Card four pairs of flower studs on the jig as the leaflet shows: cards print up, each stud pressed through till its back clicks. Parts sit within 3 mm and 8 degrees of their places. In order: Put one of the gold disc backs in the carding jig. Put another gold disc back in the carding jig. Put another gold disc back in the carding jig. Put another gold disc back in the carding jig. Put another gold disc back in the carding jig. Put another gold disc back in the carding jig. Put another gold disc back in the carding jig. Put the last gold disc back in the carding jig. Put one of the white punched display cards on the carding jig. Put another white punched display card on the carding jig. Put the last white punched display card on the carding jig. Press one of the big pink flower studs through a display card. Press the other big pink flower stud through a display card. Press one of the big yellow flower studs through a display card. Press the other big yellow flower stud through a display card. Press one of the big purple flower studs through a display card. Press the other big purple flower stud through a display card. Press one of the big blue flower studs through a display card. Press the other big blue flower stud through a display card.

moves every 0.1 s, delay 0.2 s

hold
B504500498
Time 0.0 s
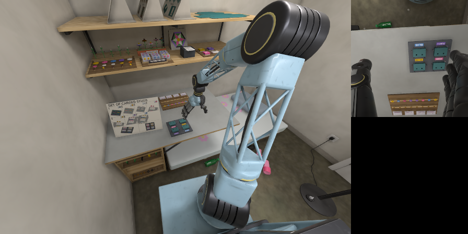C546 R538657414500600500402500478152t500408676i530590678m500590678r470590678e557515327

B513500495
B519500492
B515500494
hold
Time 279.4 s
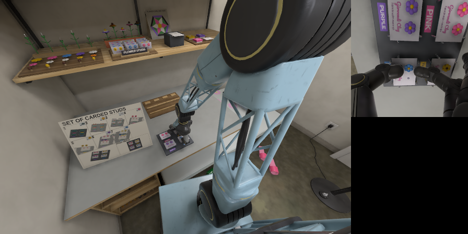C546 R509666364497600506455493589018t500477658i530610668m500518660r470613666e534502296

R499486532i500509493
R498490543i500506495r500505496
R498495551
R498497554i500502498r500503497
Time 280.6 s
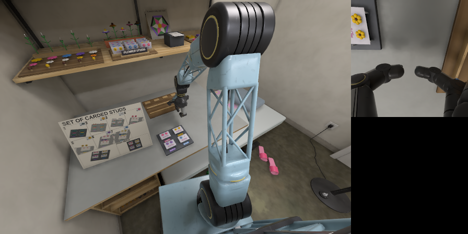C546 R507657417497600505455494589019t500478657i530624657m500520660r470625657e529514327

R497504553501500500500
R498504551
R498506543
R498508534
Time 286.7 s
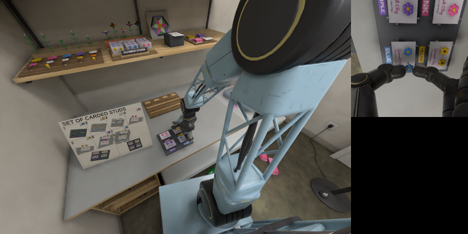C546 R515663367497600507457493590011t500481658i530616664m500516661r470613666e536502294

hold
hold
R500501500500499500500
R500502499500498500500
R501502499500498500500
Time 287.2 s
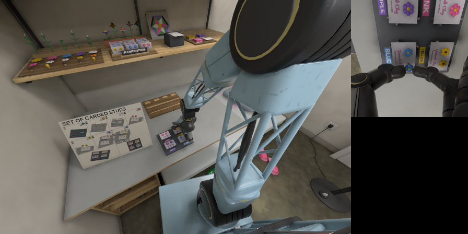C546 R515663367497600506457493590011t500481658i530616664m500516661r470613666e536502295

R501502500500498500500
R500501500
hold
hold
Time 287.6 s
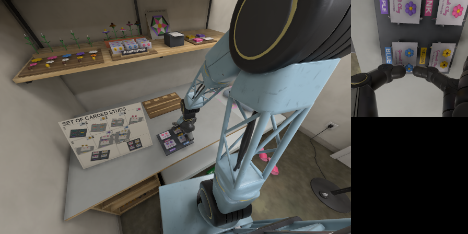C546 R515664367497600506454493589011t500481658i530616664m500516661r470613666e535502296

hold
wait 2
R500501500
R500502500
R500502500
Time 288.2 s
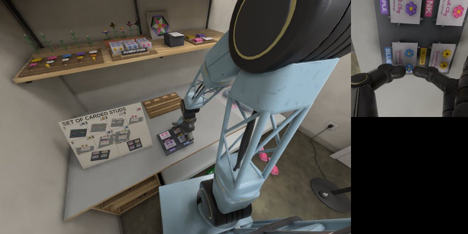C546 R515664367497600506454493589011t500481658i530616664m500516661r470613666e535502296

R500502500
R500503500
R500503500
hold
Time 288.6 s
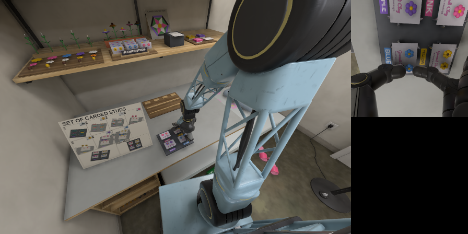C546 R515665367497600506454493589011t500481658i530616664m500516661r470613666e535503297

R500500500
hold
hold
hold
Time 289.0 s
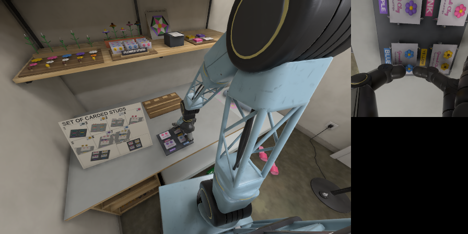C546 R515665367497600506454493589011t500481657i530616664m500516661r470613666e535503297

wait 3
Ri500501499m500495497r500498501
R500501500i500499500r500497503
R500502500r500496503
R500503500r500496503
R500503500i500503498
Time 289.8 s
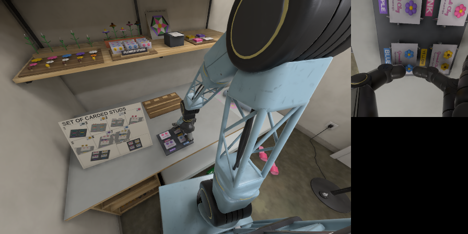C546 R515666367497600506454493589011t500481658i530613666m500516660r470612667e535503298

R500503500i500504497r500497501
R500503500
R501503500
R501504499i500499500
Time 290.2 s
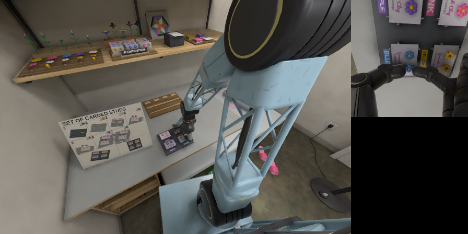C546 R515667367497600506454493589011t500481658i530612667m500515660r470608669e535503299

R500504499
R500505500i500497502r500500501
R500506500i500495503
R500506500i500494504
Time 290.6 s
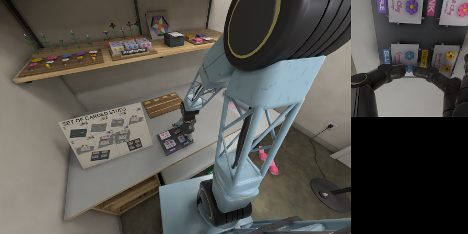C546 R515667367497600506454493589012t500481657i530612667m500516659r470606670e535503300

R500506499
R500506499
hold
hold
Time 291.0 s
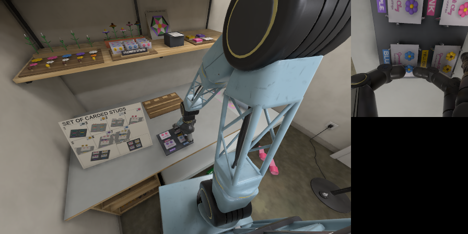C546 R515668367497600506454493589012t500481656i530607670m500516659r470607671e535503300

R500502500t500501501m500497500
R500498499t500501500m500499500
R500498499t500499500m500501500
Rt500499499
Rt500498499m500502499
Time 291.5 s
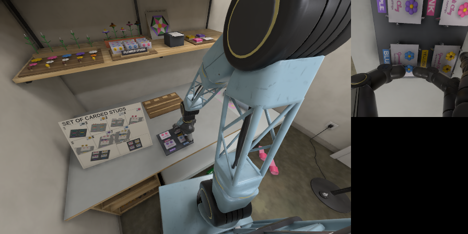C546 R515667367497600506454493589012t500481657i530606671m500516659r470606671e535503299

Rt500498500i500506496m500503500r500506496
Rt500498501i500512492m500503501r500512492
Ri500514490r500514490
R500499500i500512491r500512491
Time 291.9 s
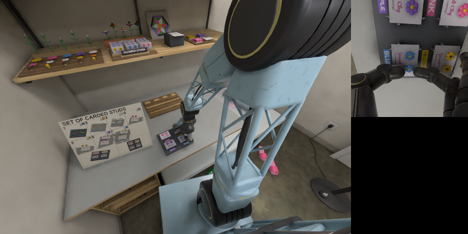C546 R515667367497600506454493589015t500479656i530607670m500518659r470607670e535503299

R500495500i500508494r500507494
R500490500t500498500i500505496m500502500
R499484500t500495500m500505500r500503497
R497478500t500492500m500509500
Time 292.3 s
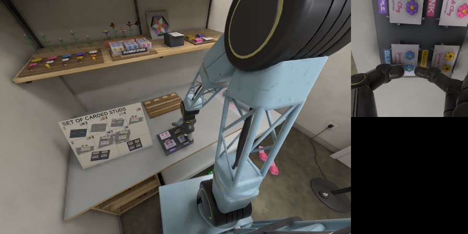C546 R515666367497600506454493589018t500478657i530623658m500519660r470623659e535503297

R491472500499500499500t500489501i500501499m500511500
R486468499498500499500t500488502m500511500
R481467500497500499500
R480468499497500499500t500495501
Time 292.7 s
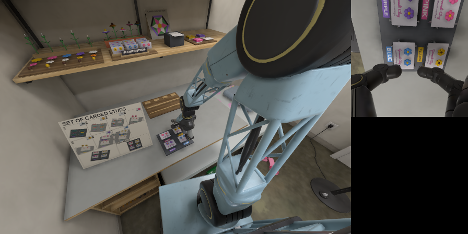C546 R513657367497600506454493589032t500472657i530624658m500527660r470624657e536501290

R481472499497500499500
R484477499t500499499
R488483500498500500500t500500499
R491488500
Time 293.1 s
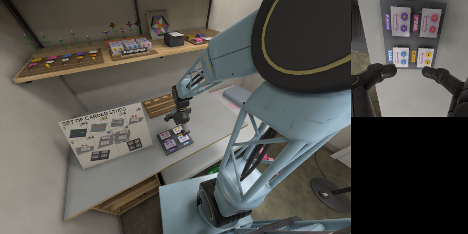C546 R505642366499600503454497589048t500463659i530625657m500534660r470625657e537500281

R494492501
R497494500499500499500
hold
R499500500
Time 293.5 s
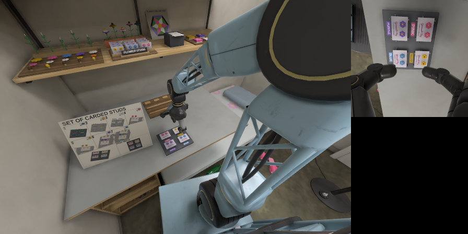C546 R502638366500600501454499589047t500463658i530625657m500534660r470625657e538500280

hold
R500500500
hold
hold
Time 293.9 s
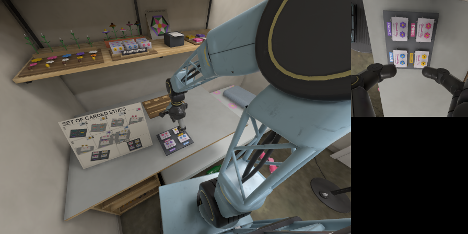C546 R501637366501600501454500589047t500463658i530625657m500534660r470625657e537500280

hold
hold
hold
hold
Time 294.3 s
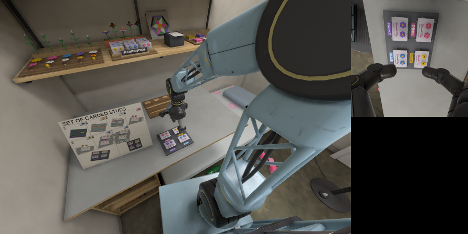C546 R501637366500600501454500589047t500463658i530625657m500534660r470625657e537500280

hold
hold
hold
hold
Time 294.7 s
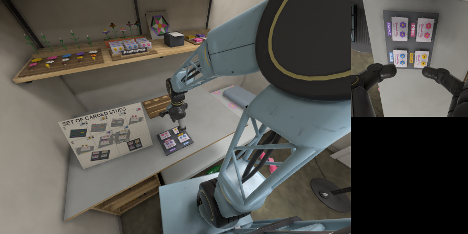C546 R501637366500600501454500589047t500463658i530625657m500534660r470625657e537500280

done
